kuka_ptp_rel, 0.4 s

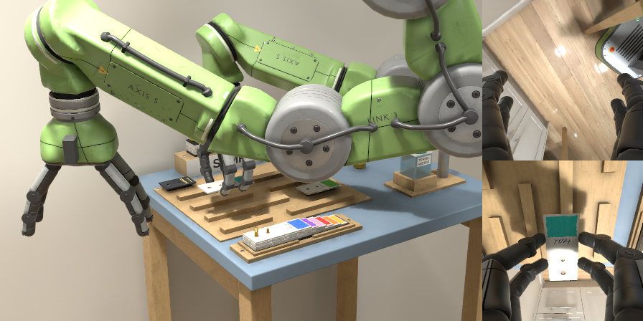R joints -24 -5 62 52 125 141 -7, 494 -17 908, 1 0 -100, -91 41 -1, 38, tips 18 -27 147, 18 27 146, -18 27 147, -18 -27 146. L joints 26 -25 89 54 115 159 121, 442 351 987, 6 -6 -100, -83 -56 -2, 126, tips 18 74 147, 18 -74 147, -18 -74 147, -18 74 147. Torso joints 729. Base. Camera -223 914 1368, 56 -76 -34, -81 -58 -3

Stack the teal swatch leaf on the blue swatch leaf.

R: PTP_REL {A1 -10.17, A2 -15.47, A3 6.76, A4 11.44, A5 -4.59, A6 5.85, A7 5.58}
R: GRIP(34.3)
L: PTP_REL {A1 -0.01, A2 0.07, A3 -0.05, A4 -0.03, A5 0.01, A6 -0.01, A7 0.02}
